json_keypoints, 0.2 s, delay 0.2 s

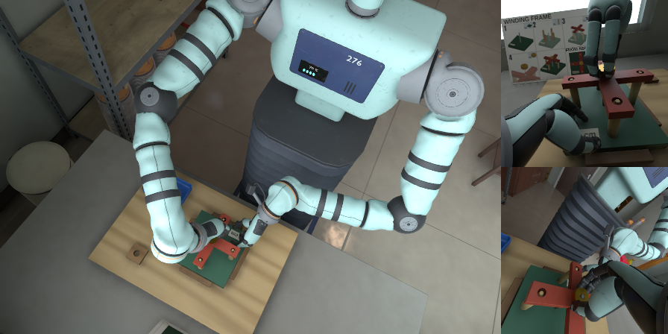R 446 -90 140, 0 -1 -100, -86 52 -1, 19, tips 12 23 104, 19 54 104, 3 57 104. L 390 -48 63, 10 -58 -81, -93 -34 13, 19, tips 13 -18 104, 12 -62 105, 5 -37 63. Base. Camera 677 43 1041, -45 -14 -88, -46 88 10
{"right": {"points": [445.6, -89.2, 260.3, 462.7, -100.2, 140.4, 429.0, -79.8, 140.3], "thumb": [12.4, 23.4, 103.8], "index": [19.2, 54.1, 104.3], "middle": [3.0, 56.7, 104.5]}, "left": {"points": [377.9, 21.5, 160.3, 372.4, -54.7, 65.8, 408.4, -41.5, 60.9], "thumb": [12.8, -18.1, 104.4], "index": [12.4, -61.8, 104.9], "middle": [5.4, -36.7, 62.7]}, "base": [0.0, 0.0, 0.000]}

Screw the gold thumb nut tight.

{"right": {"points": [446.4, -88.6, 260.4, 448.5, -101.0, 140.4, 444.1, -76.4, 140.4], "thumb": [15.7, 52.5, 91.2], "index": [17.2, 37.2, 97.3], "middle": [3.6, 47.5, 101.4]}, "left": {"points": [378.9, 21.7, 157.1, 372.0, -54.8, 62.8, 409.6, -41.0, 57.4], "thumb": [13.1, -17.6, 104.4], "index": [11.4, -64.9, 106.2], "middle": [5.3, -36.7, 62.8]}, "base": [0.1, 0.1, 0.000]}
